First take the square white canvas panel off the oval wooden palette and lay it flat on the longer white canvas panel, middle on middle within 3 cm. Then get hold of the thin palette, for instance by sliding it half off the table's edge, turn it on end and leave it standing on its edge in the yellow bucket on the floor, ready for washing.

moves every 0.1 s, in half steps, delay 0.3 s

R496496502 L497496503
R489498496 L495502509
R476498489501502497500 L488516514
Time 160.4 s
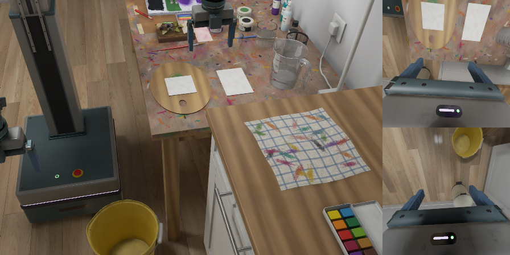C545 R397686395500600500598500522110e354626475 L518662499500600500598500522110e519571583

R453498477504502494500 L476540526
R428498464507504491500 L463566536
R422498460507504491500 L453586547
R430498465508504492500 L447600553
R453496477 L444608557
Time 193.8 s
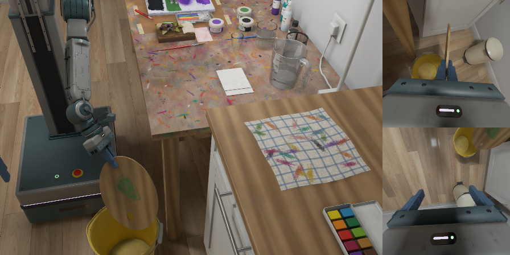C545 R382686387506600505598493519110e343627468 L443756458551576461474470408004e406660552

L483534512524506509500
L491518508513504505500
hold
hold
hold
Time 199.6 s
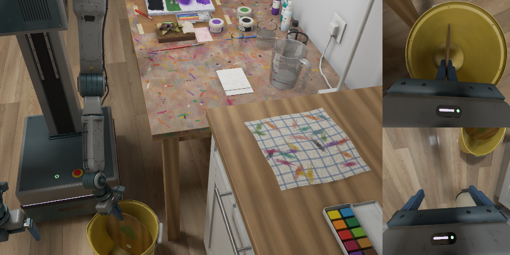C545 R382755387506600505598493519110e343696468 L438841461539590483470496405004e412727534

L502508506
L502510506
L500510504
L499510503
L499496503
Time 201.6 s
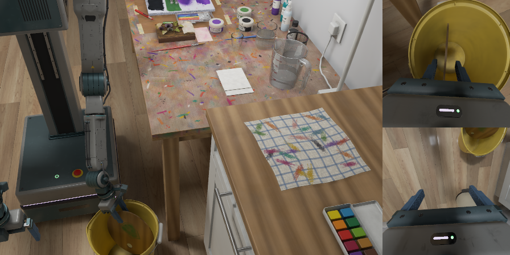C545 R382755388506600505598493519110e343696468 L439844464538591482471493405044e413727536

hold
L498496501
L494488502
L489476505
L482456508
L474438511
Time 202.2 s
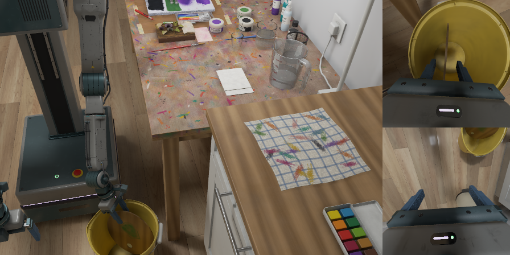C545 R382755387506600505598493519110e343696468 L439844464538591482471493405050e413727536

L471420515
L471406515
L473390514
L477382512
L482392510
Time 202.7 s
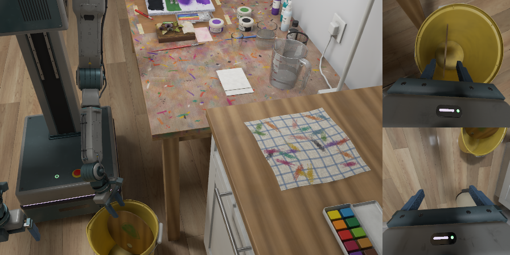C545 R382755388506600505598493519110e343696468 L434833466538591482471493405050e407729547

L488416507
L495448504
hold
hold
hold
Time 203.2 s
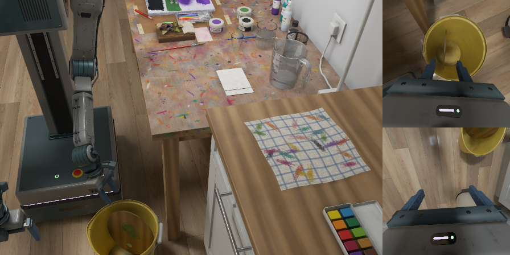C545 R382755388506600505598493519110e343696468 L430813468538591482471493405050e397728560

hold
hold
hold
hold
hold
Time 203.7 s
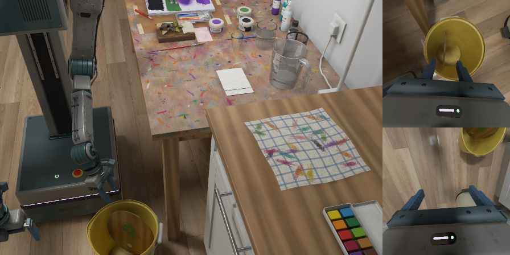C545 R382755387506600505598493519110e343696468 L430812468538591482471493405050e396728561

hold
hold
hold
hold
hold
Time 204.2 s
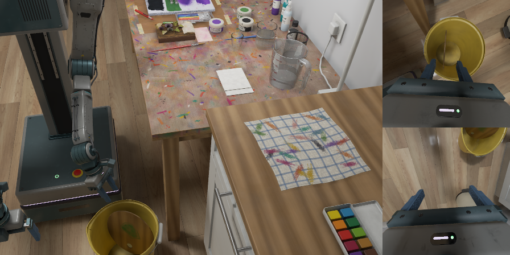C545 R382755387506600505598493519110e343696468 L430812468538591482471493405050e396728561

done
